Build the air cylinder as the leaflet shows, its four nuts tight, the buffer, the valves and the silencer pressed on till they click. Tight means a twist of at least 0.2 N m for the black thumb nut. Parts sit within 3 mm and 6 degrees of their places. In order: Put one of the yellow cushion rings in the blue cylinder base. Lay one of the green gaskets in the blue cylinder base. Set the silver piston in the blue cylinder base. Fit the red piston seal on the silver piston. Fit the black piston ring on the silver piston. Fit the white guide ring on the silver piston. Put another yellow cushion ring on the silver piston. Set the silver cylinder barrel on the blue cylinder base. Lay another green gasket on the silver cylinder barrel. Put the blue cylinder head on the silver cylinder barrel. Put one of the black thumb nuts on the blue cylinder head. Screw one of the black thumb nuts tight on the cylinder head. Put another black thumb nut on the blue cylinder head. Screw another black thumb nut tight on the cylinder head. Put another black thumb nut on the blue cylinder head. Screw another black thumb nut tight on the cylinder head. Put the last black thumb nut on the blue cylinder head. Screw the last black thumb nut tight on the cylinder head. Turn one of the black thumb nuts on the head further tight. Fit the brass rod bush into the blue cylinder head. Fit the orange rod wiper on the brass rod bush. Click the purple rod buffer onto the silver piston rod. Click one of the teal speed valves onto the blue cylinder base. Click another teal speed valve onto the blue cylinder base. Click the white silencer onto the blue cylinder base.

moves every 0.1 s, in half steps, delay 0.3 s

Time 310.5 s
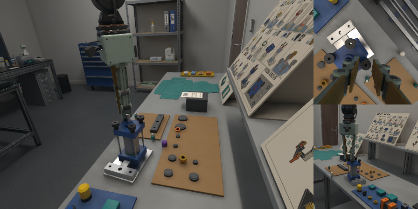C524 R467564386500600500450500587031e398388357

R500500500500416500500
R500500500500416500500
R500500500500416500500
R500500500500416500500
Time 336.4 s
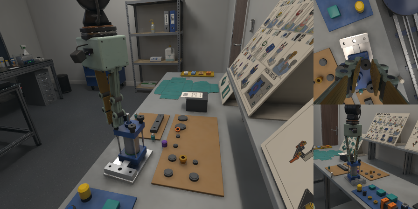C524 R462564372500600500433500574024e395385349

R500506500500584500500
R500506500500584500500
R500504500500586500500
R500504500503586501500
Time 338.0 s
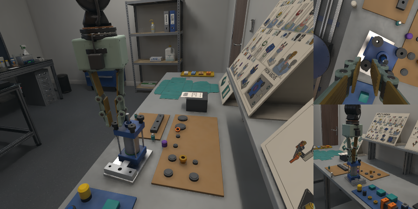C524 R462565372500600500599500486024e395385350

R500500500500504500500
hold
R500500500500500500515
R500500500500500500507
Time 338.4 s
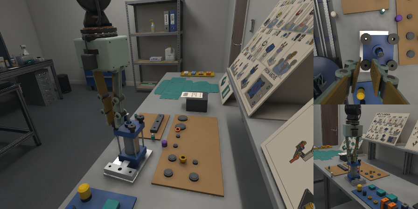C524 R462565372500600500587500451024e395385350

hold
hold
hold
hold
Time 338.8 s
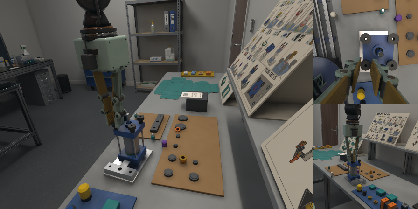C524 R462565372500600500587500451025e395385350

R500480500
R500458500
R502432499
R513428499
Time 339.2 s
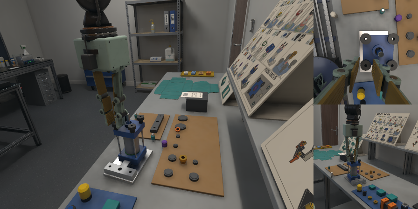C524 R462565372500600500587500451031e395385350

R536448497
R563478494501498502509
R593504491499496503500
R610512490498496501500
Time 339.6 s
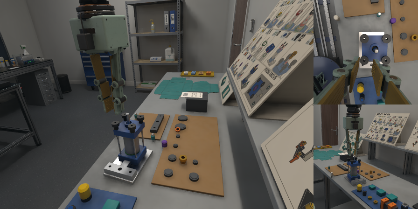C524 R463551371501600500587499451031e387381347

R618514489499496498500
R618520489
R607540489500498496500
R594568490500496496500
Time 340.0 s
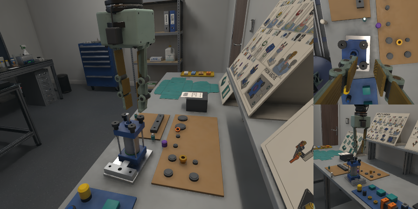C524 R482551370499600500588501453040e397386347

R582586492500496496500
R573592491499496494500
R558594493
R542590496499496494500
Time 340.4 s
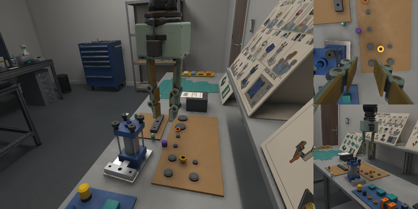C524 R501559368498600500589502455040e416397347

R523570498
R509546500
R500520500
hold
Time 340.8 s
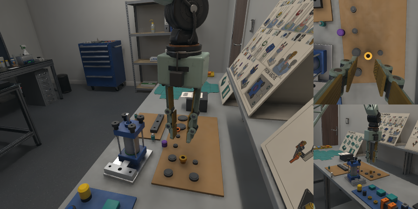C524 R515580367498600500590502457040e432411349

hold
hold
R501518502
R501538502
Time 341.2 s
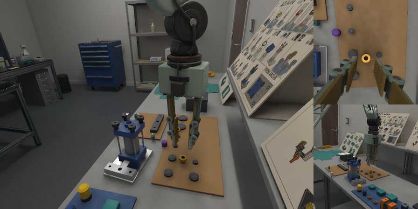C524 R515584367500600500591500458040e435414350

R501558502
R500564500
R500554500
R500536500
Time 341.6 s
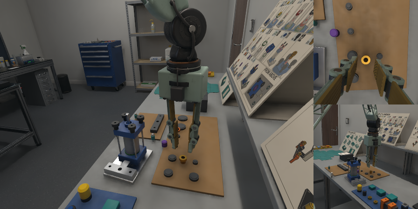C524 R515589367500600500591500458040e437416350

R500514500
R500504500
hold
R500500500500500500475
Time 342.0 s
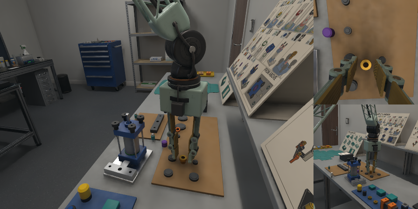C524 R515598367500600500591500458040e442422351

hold
hold
hold
hold
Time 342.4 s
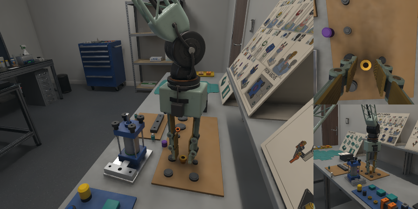C524 R515599367500600500591500458040e442422351

hold
R500498500
R500486500
R500472500
R500466500
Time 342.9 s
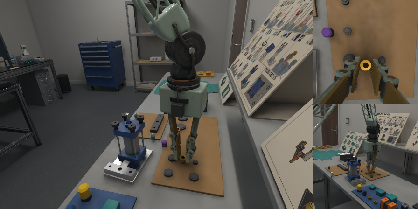C524 R515599367500600500591500458025e442422351

R500472500
R500486500
hold
R500500500
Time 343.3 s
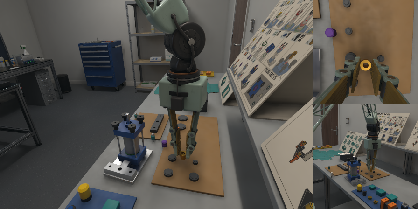C524 R515594367501600500591500458025e440419351

hold
R500496500
R498482501
R495462502
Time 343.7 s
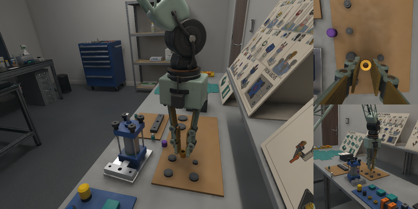C524 R515592367500600500591500458025e439419351

R484432503500498500500
R472412506
R462398508501496502500
R458398510
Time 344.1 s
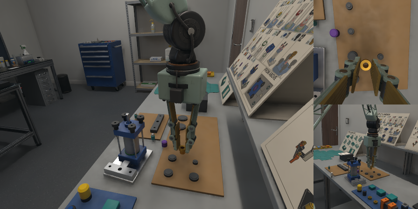C524 R515588367500600500591500458025e437416350

R456402509500498504500
R451406509500498504500
R444424512
R434446514500498504500
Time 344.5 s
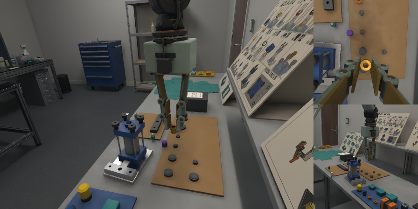C524 R507566369502600501591499460025e423403349

R416472518499496503500
R402488520
R402496520500498504500
R412496520500498504500
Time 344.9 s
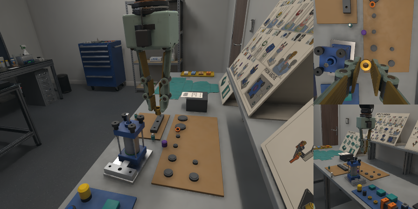C524 R494552371501600500592499461025e407392348

R438496513
R459498507
R484500503
hold
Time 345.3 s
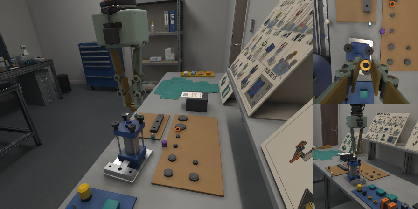C524 R477551375502600500593498462025e394385349

hold
hold
R500512500500498500500
R500522500
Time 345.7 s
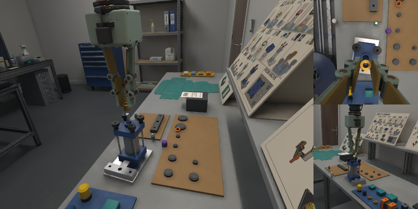C524 R472551376500600500593500463025e391383349

R500528500
R497522499
R499514498
hold
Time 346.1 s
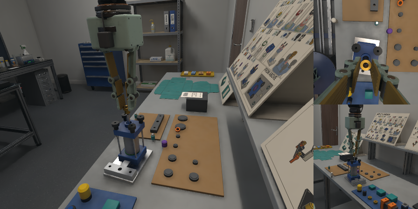C524 R472554376500600500593500464025e393384349

hold
hold
R501516502
R501530502
R500538500
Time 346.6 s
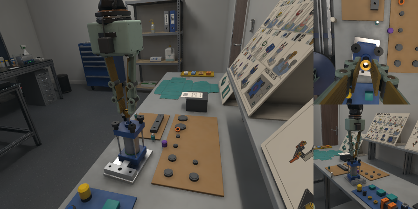C524 R471556376500600500593500464025e395385350

R500530500
R500526500
R499524498
R500514500
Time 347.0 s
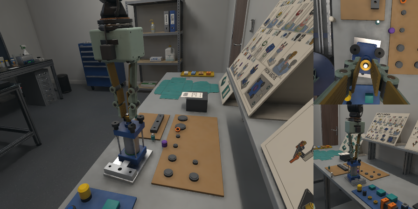C524 R472560376499600500593500464025e398387351

hold
R500502500
hold
R500502500500500500514
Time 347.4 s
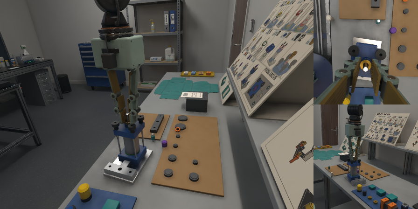C524 R472566376500600500593500464025e401389352

R500502500500500500508
hold
hold
hold
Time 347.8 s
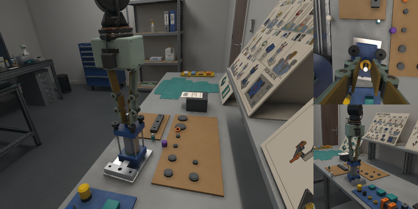C524 R472566376500600500593500464025e401389352

hold
R500480500
R500458500
R500434500
R504432505502500499500
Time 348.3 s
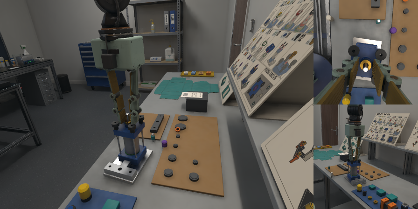C524 R472566376500600500593500464033e401389352

R517450514504498498500
R531482525505498496504
R554522542505498496500
R569546557506498495500
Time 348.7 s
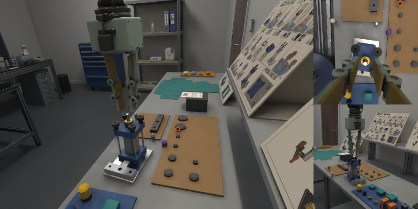C524 R472553377501600501593499464033e394385350

R579560563506496495500
R577560564508496494500
R578558566509498491500
R580560565508498490500
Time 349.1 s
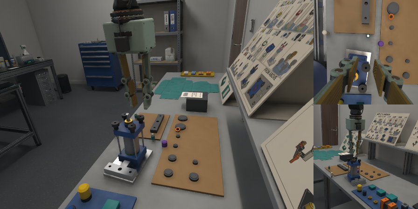C524 R484558386503600504594498465037e400388353

R580560565508496490500
R576560562510496489500
R566566554510498489500
R551568545509498491500
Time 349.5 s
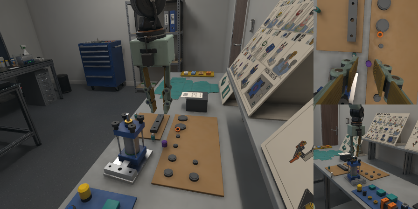C524 R500570399506599508594497467037e415400361

R533556529507498492500
R516538515
R503516503506500493500
hold
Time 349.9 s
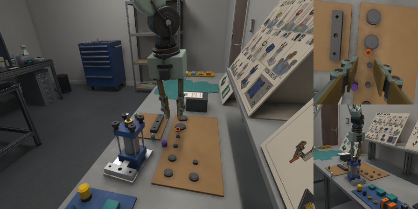C524 R512583410509599513595495469037e428412368

R499502498
hold
hold
hold
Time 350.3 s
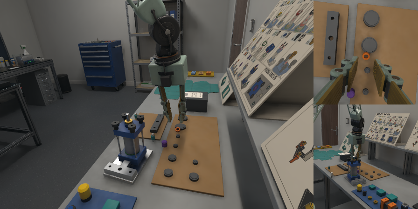C524 R513586410512598515595494469037e430415369

R502516504
R505536506
R507558510
R507564510
R506552508501500497500
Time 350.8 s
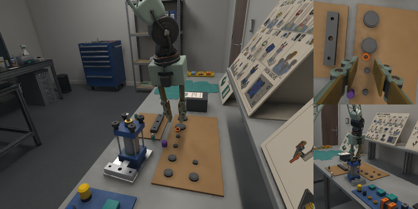C524 R513587411512598516595493469037e431416369

R504534505
R501512502
hold
R500500500
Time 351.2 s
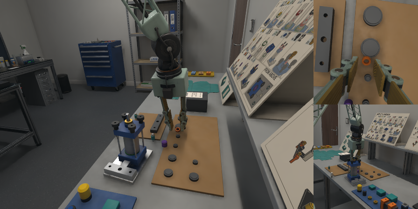C524 R514598413511598515595494469037e437423372

hold
hold
R500500500500500500474
hold
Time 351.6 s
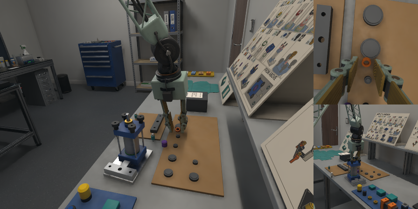C524 R515601413513598516595493469037e438424373

hold
hold
hold
hold
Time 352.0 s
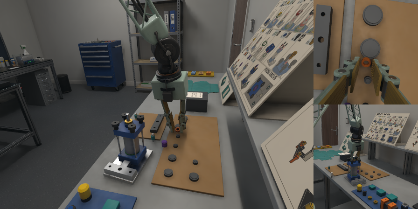C524 R515601413512598516595493469022e438424373

R499492498
R498478496
R498468495
R498470495
R498478496
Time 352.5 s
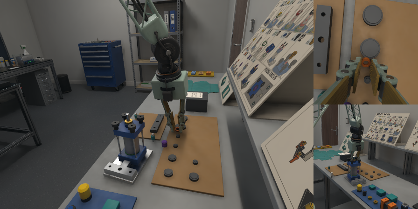C524 R515601413513598516595493469021e437424372

hold
hold
R500502500
hold
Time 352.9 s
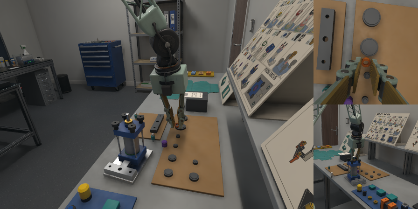C524 R514594412513598516595493469021e434420371

R497490499498500501500
R497476497496500502500
R485454487493502503500
R468438473490502507500
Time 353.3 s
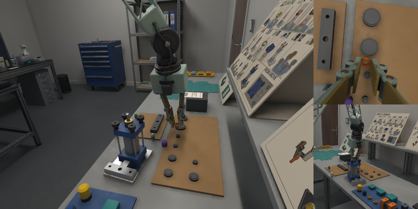C524 R514594412512598516595493469021e434420371

R449430459486502508500
R438432449484502509500
R431434443483504510500
R430434442483504512500
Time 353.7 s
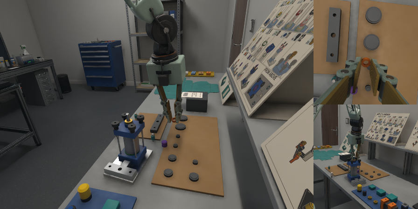C524 R510584408511599511595493469021e429414369

R431434443483504512500
R433436444483502512500
R433434444483502512500
R431434443482502513500
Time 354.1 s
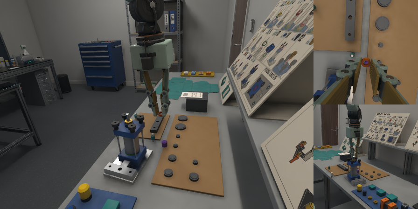C524 R496570397507600502594494467021e416402364

R433436444482504513500
R438442449483504512500
R448460458485504511500
R458486466485502511500
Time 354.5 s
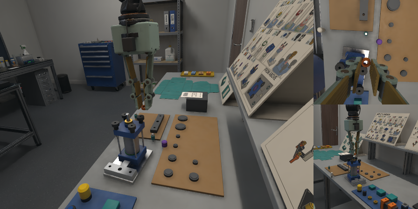C524 R484558386502600494594496466021e404392359

R473512479487502510500
R487524491490502507500
R495522498494500505500
R498514501496500502500
